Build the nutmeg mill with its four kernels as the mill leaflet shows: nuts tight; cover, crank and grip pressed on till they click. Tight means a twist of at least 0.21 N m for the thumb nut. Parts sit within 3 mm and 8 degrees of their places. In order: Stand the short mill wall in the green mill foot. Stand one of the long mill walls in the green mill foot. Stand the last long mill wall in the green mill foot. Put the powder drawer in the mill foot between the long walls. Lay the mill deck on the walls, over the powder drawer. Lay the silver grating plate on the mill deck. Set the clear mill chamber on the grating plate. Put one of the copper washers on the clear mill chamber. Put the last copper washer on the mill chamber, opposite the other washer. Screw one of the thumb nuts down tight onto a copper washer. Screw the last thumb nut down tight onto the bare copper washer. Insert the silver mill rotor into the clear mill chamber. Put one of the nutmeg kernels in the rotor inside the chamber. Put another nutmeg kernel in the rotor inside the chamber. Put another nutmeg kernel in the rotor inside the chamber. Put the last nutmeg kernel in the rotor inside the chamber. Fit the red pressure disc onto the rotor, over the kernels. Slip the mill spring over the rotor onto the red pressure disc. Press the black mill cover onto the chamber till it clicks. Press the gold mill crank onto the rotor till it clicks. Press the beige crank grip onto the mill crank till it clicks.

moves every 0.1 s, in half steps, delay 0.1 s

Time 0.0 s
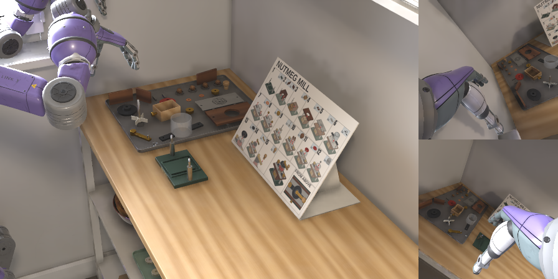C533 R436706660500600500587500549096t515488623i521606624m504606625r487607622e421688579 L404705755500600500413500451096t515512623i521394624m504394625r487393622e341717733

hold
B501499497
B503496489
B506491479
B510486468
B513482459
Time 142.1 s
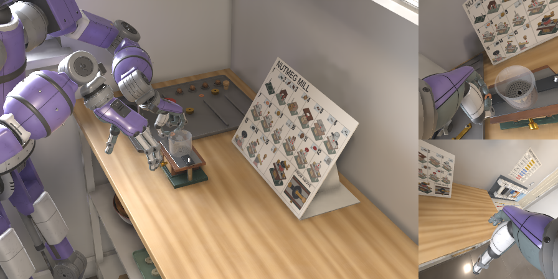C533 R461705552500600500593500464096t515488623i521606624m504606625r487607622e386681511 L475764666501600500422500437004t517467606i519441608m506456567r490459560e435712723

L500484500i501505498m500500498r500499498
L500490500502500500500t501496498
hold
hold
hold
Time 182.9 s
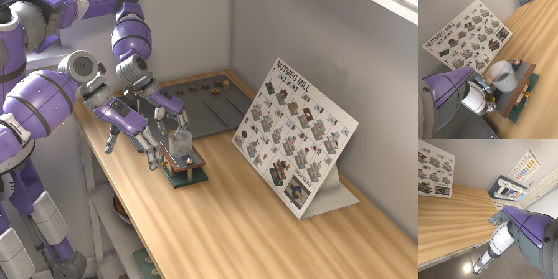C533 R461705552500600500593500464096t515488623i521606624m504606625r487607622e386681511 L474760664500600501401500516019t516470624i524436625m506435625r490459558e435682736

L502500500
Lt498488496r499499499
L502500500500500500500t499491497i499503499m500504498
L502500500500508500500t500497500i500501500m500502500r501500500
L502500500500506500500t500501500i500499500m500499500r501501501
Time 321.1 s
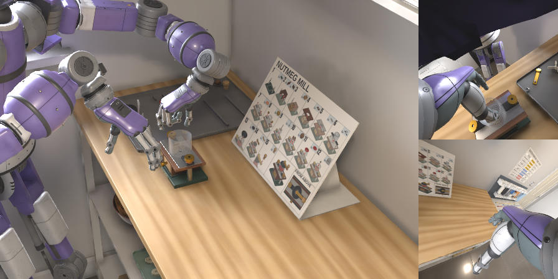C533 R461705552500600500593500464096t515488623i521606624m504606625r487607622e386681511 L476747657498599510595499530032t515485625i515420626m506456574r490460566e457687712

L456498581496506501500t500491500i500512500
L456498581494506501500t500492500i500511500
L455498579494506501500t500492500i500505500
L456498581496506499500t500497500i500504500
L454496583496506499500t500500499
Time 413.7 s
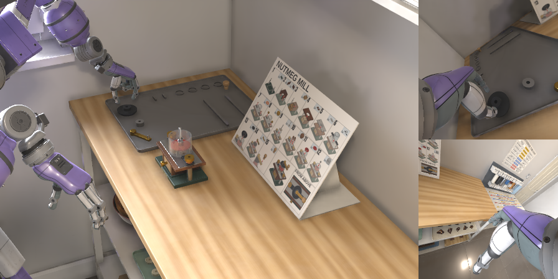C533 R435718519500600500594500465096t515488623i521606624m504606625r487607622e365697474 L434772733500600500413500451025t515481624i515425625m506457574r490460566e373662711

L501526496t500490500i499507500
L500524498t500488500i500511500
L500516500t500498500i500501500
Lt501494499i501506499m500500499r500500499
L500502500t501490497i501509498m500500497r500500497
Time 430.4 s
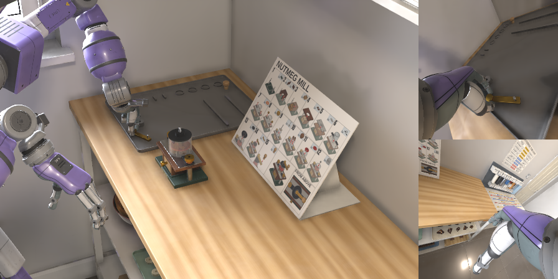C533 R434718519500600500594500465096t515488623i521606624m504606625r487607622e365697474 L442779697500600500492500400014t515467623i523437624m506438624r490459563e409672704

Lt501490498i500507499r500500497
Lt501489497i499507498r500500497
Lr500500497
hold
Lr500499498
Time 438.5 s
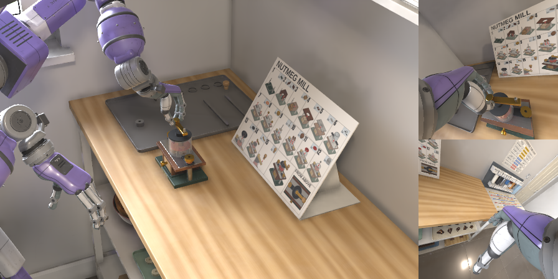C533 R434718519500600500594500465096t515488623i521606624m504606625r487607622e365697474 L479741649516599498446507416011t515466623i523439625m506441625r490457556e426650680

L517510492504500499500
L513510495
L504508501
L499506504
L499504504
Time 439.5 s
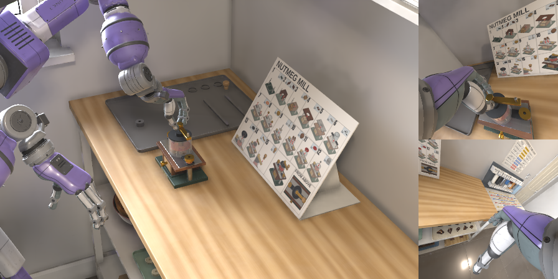C533 R434718519500600500594500465096t515488623i521606624m504606625r487607622e365697474 L481745649516599499446509416011t515466623i523439625m506441625r490457556e429652677

hold
hold
L500504500
L500508500
hold
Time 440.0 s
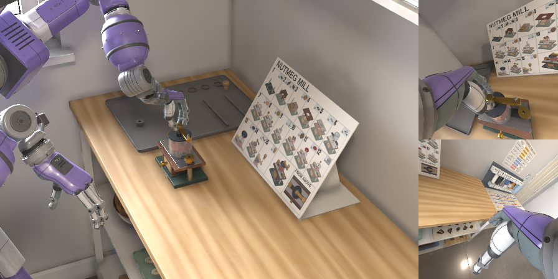C533 R434718519500600500594500465096t515488623i521606624m504606625r487607622e365697474 L481746649516599500446509416011t515466623i523439625m506441625r490457556e429652677

hold
hold
Lt501492498i499506498m500503499
L500500500t500499500i500501500m500501500
Lt500501500i500499500m500499500
Lt500501500i500498500m500498500
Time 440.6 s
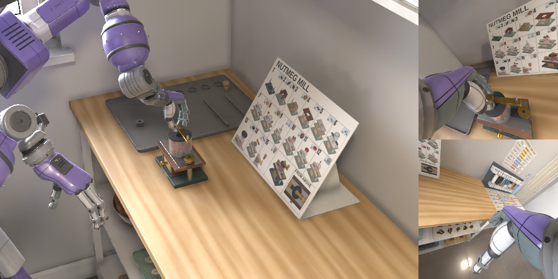C533 R434718519500600500594500465096t515488623i521606624m504606625r487607622e365697474 L481746649516599499446509416013t515467624i523438625m506441625r490457556e429652677

Lt500501500i500498500m500497500
Lt500502500i500497500m500497500
Lt500506500i500495500m500493500r500502504
Li500496500r500503506
Lt500504500r500503507
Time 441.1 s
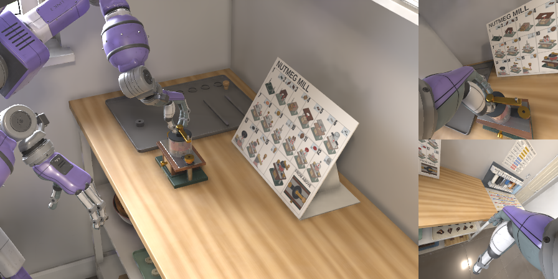C533 R434718519500600500594500465096t515488623i521606624m504606625r487607622e365697474 L481746649516599499446509416025t515473624i523432625m506433625r490459559e429653677

Lt500502500r500501506
hold
hold
L502490501500500510500r500500501
L506480501501500520500
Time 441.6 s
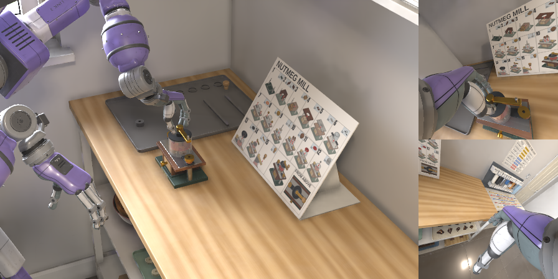C533 R434718519500600500594500465096t515488623i521606624m504606625r487607622e365697474 L481745649514599500446507416028t515475624i523431625m506432625r490460565e429652677

L508476498501500522500r500500501
L506480499501500520500
L504488499501500512500
hold
hold
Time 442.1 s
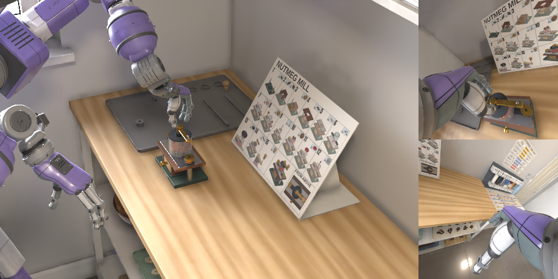C533 R434718519500600500594500465096t515488623i521606624m504606625r487607622e365697474 L482741649500600500445500416028t515475624i523431625m506432625r490460566e429650675

Lt500498500i500503500m500502500
Lt500496500i500505500m500504500
Li500505500m500504500
Lt500497500i500505500m500504500
Lt500497500i500505500m500504500
Lt500497500i500505500m500504500
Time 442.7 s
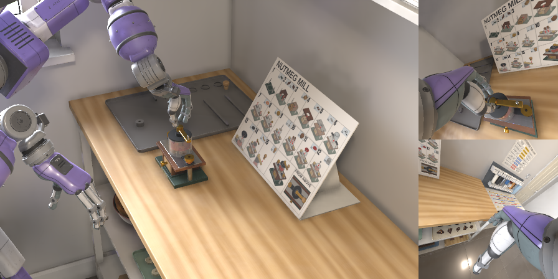C533 R434718519500600500594500465096t515488623i521606624m504606625r487607622e365697474 L482741649500600500445500416017t515470624i523439626m506437625r490460566e429650675

Lt500497500i500506499m500504500
Lt500497500i500506499m500504500
Lt500497500i500505500m500504500
Lt500497500m500505500
Lt500497500i500504500m500505500
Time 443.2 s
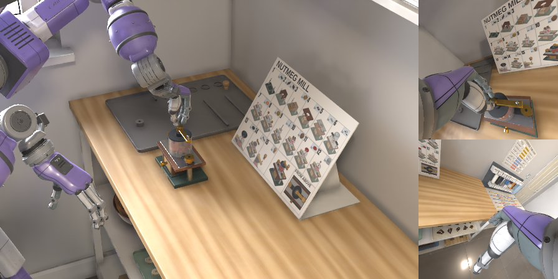C533 R434718519500600500594500465096t515488623i521606624m504606625r487607622e365697474 L482741649500600500445500416005t515465624i524446625m506444625r490460566e429650675

Lt500496500m500505500
Lt500496500m500504500
Lt500496500i500501500
Lt500496500
Lt500496500
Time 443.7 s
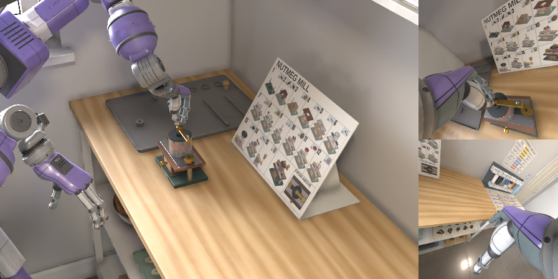C533 R434718519500600500594500465096t515488623i521606624m504606625r487607622e365697474 L482741649500600500445500416000t515460624i524449625m506449625r490460566e429650675

Lt500498499i500501499m500502499
Lt501492497i499505498m500504498r500500498
Lt501491497m500505498r500500497
Lt500497499i499502500m500502499r500500497
L500506500r500500497
L500514500r500500497
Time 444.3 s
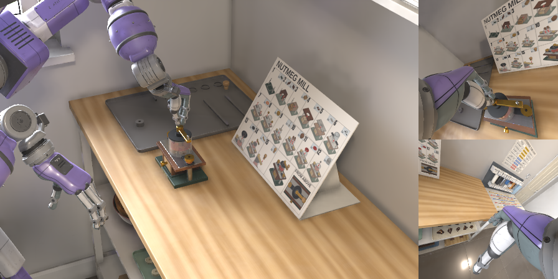C533 R434718519500600500594500465096t515488623i521606624m504606625r487607622e365697474 L482742649500600500445500416000t515459624i524450626m506450625r490460563e429650675

L500516500r500499498
L500518500
L498524500
L498528500t501493498i500503499m500503499
L498528500
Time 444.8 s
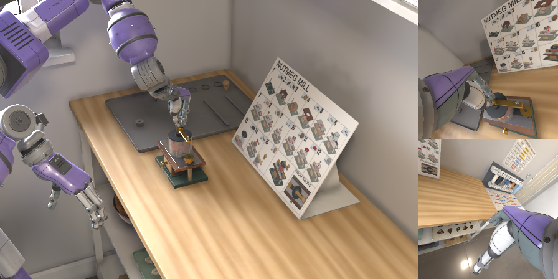C533 R434718519500600500594500465096t515488623i521606624m504606625r487607622e365697474 L482743649501600501446501416000t515460624i523452625m506451624r490459561e430651675

L498528500i500502499r500500501
hold
hold
L498506499
L498488499
L500484500t500493498m499502499
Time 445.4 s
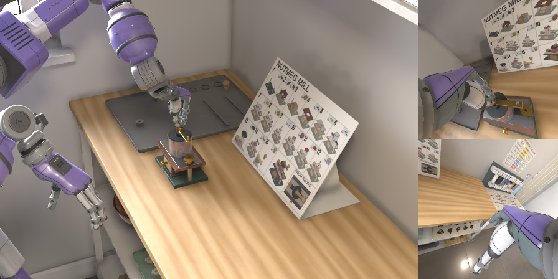C533 R434718519500600500594500465096t515488623i521606624m504606625r487607622e365697474 L482743649500600500446500416000t515459624i524451625m507451625r490459561e429650675

Lt500492497m499503498
Lt501491497i499504499r500500499
Lt501490496i498504498
Lt501489496i498505498m500504498r500499498
Lt501488496i498505498m499505498
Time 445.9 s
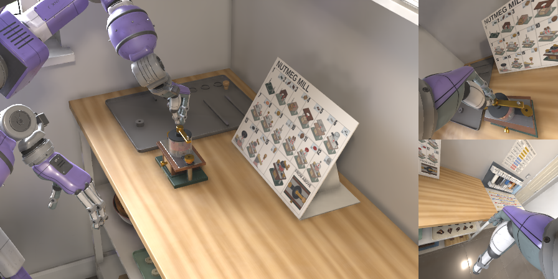C533 R434718519500600500594500465096t515488623i521606624m504606625r487607622e365697474 L482741649500600500445500416000t515458624i523451625m506451625r490459561e428650676

L500488500t501491497i499504498m499504498r500499497
L500466500t500498499i500502499m500501499
L500454500r500500499
L500458500r500501501
L500470500r500501502
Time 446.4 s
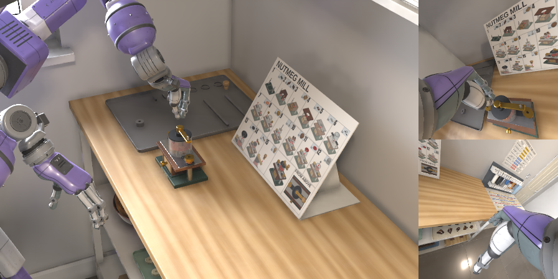C533 R434718519500600500594500465096t515488623i521606624m504606625r487607622e365697474 L482734649500600500445500416000t515459624i524450625m506450625r490458558e425646677

L500486500
hold
Lr500500501
hold
B500502500
B501505500
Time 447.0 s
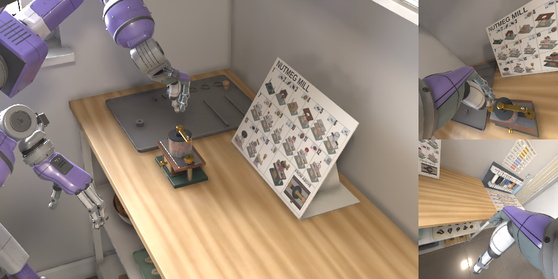C533 R434718519500600500594500465096t515488623i521606624m504606625r487607622e365697474 L482731650500600500445500416000t515459624i524450625m506450625r490459560e424646678

B502511500
B502517500
B502523500
B503527500
B504531500
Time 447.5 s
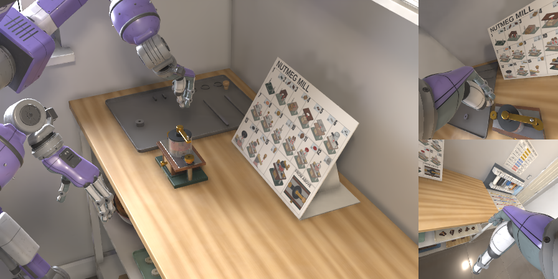C533 R439718528500600500594500465096t515488623i521606624m504606625r487607622e370697483 L486731658500600500445500416000t515459624i524450625m506450625r490459560e429646686

B504534501
B504534501
L500500500 B505535500
B505536500
B504535500
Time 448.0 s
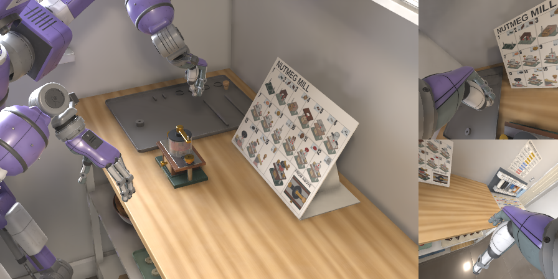C533 R448718545500600500594500465096t515488623i521606624m504606625r487607622e379697500 L495731675500600500446500416000t515459624i524450625m506450625r490459560e438646703

B504532500
B504529500
B503524500
B502519500
B501514500
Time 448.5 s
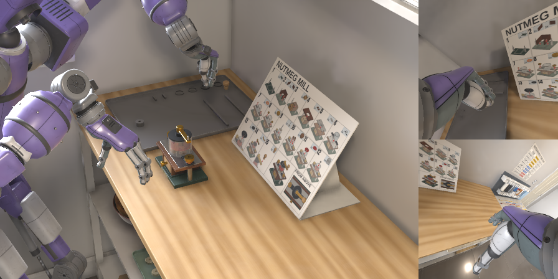C533 R455718558500600500594500465096t515488623i521606624m504606625r487607622e385697511 L502731688500600500446500416000t515459624i524450625m506450625r490459560e444646715

B501509501
hold
hold
hold
hold
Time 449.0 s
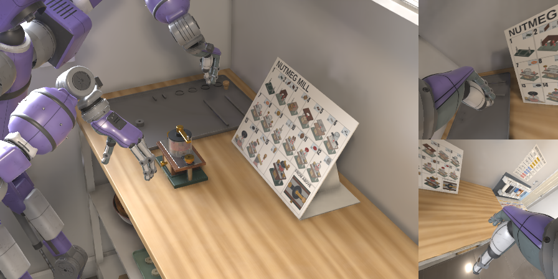C533 R456718560500600500594500465096t515488623i521606624m504606625r487607622e387697515 L503731690500600500446500416000t515459624i524450625m506450625r490459560e446646719

hold
hold
hold
hold
L505510528500502500500t500498500i499501500m500501500
L508524560500504500500t500504501i501495501m500494501r500500502
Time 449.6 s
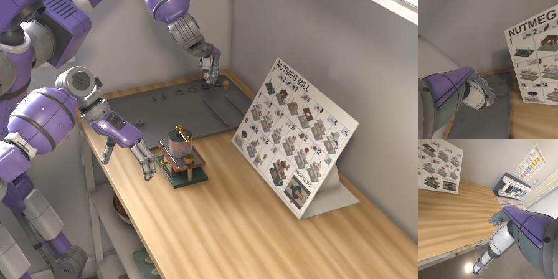C533 R456718560500600500594500465096t515488623i521606624m504606625r487607622e387697515 L503731691500600500445500416000t515459624i524450625m506450625r490459560e445646720

L513534585500506500500t500514501i501486501m501484501r500501504
L515540603500508500500t500519500i501482501m500483500r500501505
L517544611500508500500t500516500i500482500m500483500r500501504
L515546614500508498500i499489499e459550559
L516546616500510498500e462546548
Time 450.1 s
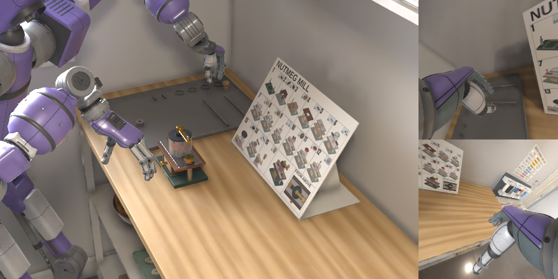C533 R456718561500600500594500465096t515488623i521606624m504606625r487607622e387697515 L507741717499600500440500420032t515477624i525430626m507430625r490460566e436659737

L518546615502510500500t500501500e466540539
L518546615502508500500e476538528
L517544613500508498500e484534520
L518546617500508498500e488540517
L518542615501508498500e495546514
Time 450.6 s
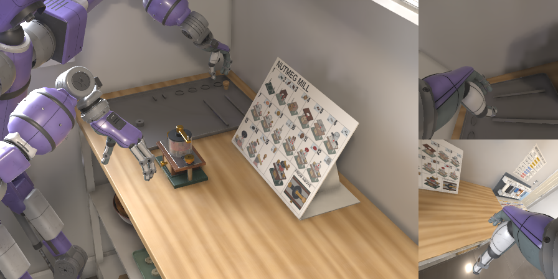C533 R456718560500600500594500465096t515488623i521606624m504606625r487607622e387697515 L512754748499600499433499425038t515479625i524427625m507427625r490460566e430670744

L516542607502508500500e497558513
L516538601502508500500e495570514
Re500502500 L512530582e506546501
L508522558501502498500e519512493
L509506529
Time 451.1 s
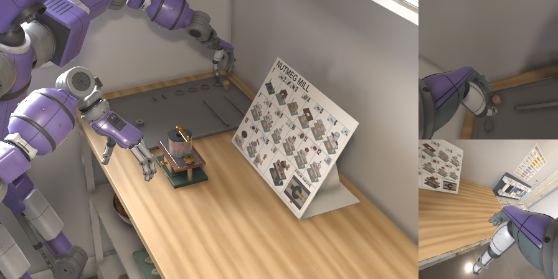C533 R456718561500600500594500465096t515488623i521606624m504606625r487607622e387697515 L515764772499600499429499429038t515479625i524427625m507427625r490460566e430682746

L504504509
hold
hold
L500500500500502500500
hold
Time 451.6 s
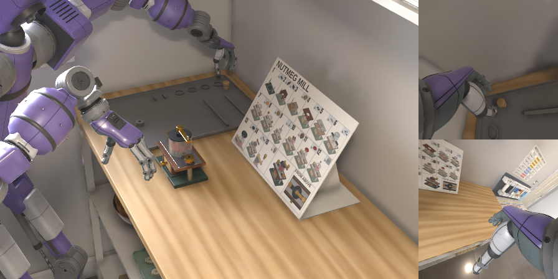C533 R456718561500600500594500465096t515488623i521606624m504606625r487607622e388697515 L516764776500600500429500430038t515479625i524427625m507427625r490460566e432682745

hold
L507520494500498500500
L512540489
L510542489
L506532492t500496500i500503500m500503500
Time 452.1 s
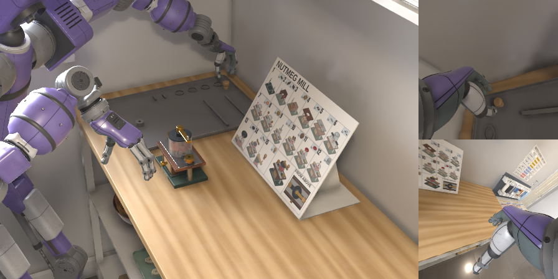C533 R456718561500600500594500465096t515488623i521606624m504606625r487607622e388697515 L517769775500600500429500430038t515479625i524427625m507427625r490460566e437682742

L501526498t500491500i500508500m500509500
L500524500t500488500i500512500m500512500
L500516500t500497499i499501500m500502499
Lt501491498i499504499m499504498r500500498
L500500500t500498499m500502499r500499500
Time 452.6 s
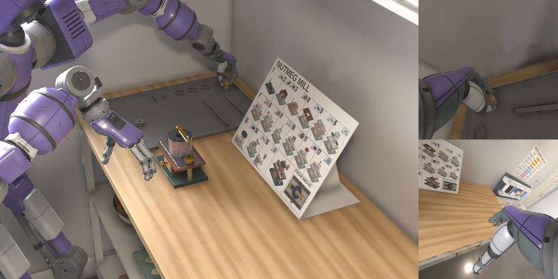C533 R456718561500600500594500465096t515488623i521606624m504606625r487607622e388697515 L518776774500600500429500430020t515470624i524435625m507435625r490460566e442684738

Lt500493498i500506499m500506499r500500499
Lt501487496i499508498m500508498r500500497
Lt502484495i499508498
Lr500500497
Lr500500497
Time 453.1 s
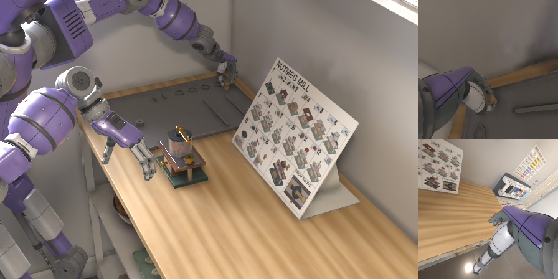C533 R456718561500600500594500465096t515488623i521606624m504606625r487607622e388697515 L518776774500600500429500430015t515468624i524437625m507438625r490460562e442684738

Lm499507497
Lr500500497
hold
Lr500499497
hold
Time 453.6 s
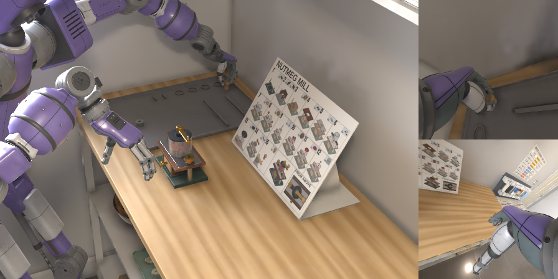C533 R456718561500600500594500465096t515488623i521606624m504606625r487607622e388697515 L518776774500600500429500430015t515468623i524437625m506439625r490460559e442684738

hold
L500488500i499508498r500499499
L500474500
L500464500
L500462500
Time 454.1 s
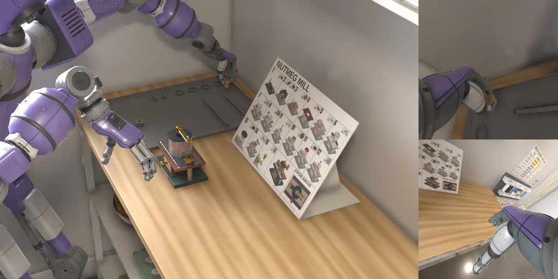C533 R456718561500600500594500465096t515488623i521606624m504606625r487607622e388697515 L518772774500600500429500430015t515468623i524437625m506439625r490458556e439682740

L500476500
L500492500
hold
hold
L497492472500504500500
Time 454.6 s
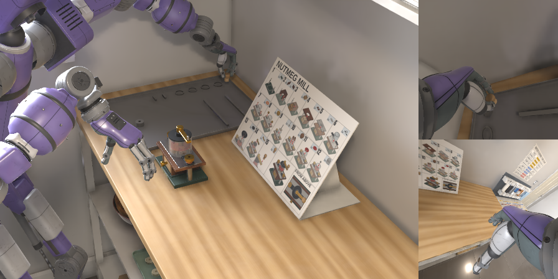C533 R456718561500600500594500465096t515488623i521606624m504606625r487607622e388697515 L518768774500600500429500430014t516468623i524437625m506439625r490458556e437681742

L494484440500510500500
L491480412500514500500e445536534
L490476391500516500500e436578534
L490470385500516500500
L486470384500518500500
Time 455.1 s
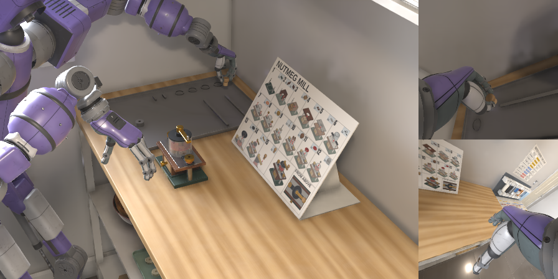C533 R456718561500600500594500465096t515488623i521606624m504606625r487607622e387697515 L516763753500600500422500438014t516467623i524437625m506439624r490458556e424692749

L484470383500518500500
L481472381498518500500
L479472380498518500500t501486496i498509497r499499500
L477474382500516502500e535428485
L475474381500516502500e554410475
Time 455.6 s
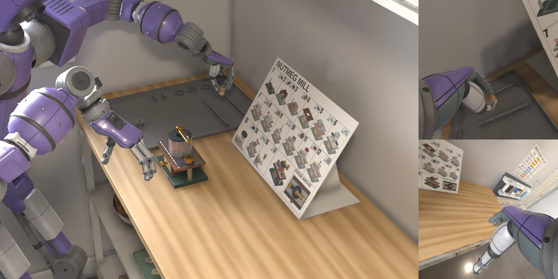C533 R456718561500600500594500465096t515488623i521606624m504606625r487607622e388697515 L511755721501600501413502451014t515468624i524437625m506439624r490457556e428686747

L473474379499516502500
L473472379498514500500
L472476383499514502500
L472476383499514502500
L472478392498512500500
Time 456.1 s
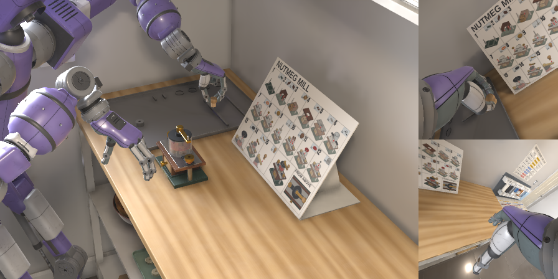C533 R456718561500600500594500465096t515488623i521606624m504606625r487607622e388697515 L504747689501600501407501464014t515468624i524438625m506439624r489457556e443666734

L481486432498508500500
L492496477
L500498500
hold
hold
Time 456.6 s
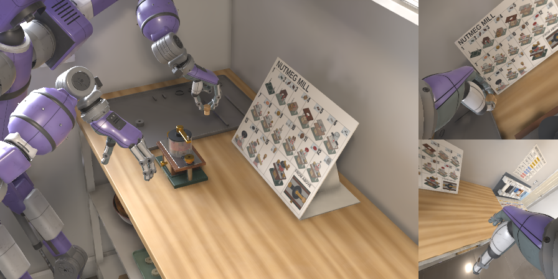C533 R456718561500600500594500465096t515488623i521606624m504606625r487607622e387697515 L501745677501600500405501468014t515468624i524438625m506439624r489457556e446662729

Le498524511
Le496542519
L500502502e496546519
Le496542517
Le496538515
